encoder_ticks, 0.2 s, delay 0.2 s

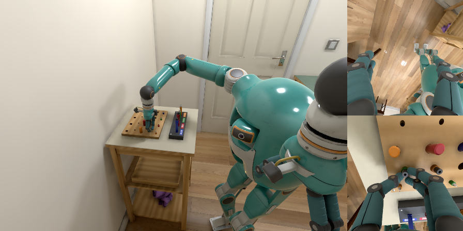R joints 91 77 -84 100 -88 77 -23, 486 -329 891, 1 -6 -100, -40 -91 6, 4, tips 0 -12 146, 12 12 147, -12 6 146. L joints 27 127 15 106 -47 103 -60, 318 371 1203, 0 0 -100, 0 -100 0, 126, tips 0 75 145, 12 -74 147, -12 -74 147. Torso joints 457. Base. Camera 562 499 1525, -21 -81 -55, -97 26 -1
3084,2926,1095,3190,1047,2923,1787,4,0,-12,146,12,12,147,-12,6,146,2358,3489,2219,3254,1517,3217,1368,126,0,75,145,12,-74,147,-12,-74,147,457,0,0,2048

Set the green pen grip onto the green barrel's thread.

3108,2953,1115,3213,1068,2957,1733,1,0,-9,145,12,9,146,-12,6,146,2359,3488,2218,3255,1517,3217,1369,126,0,75,145,12,-74,147,-12,-74,147,457,0,0,2048
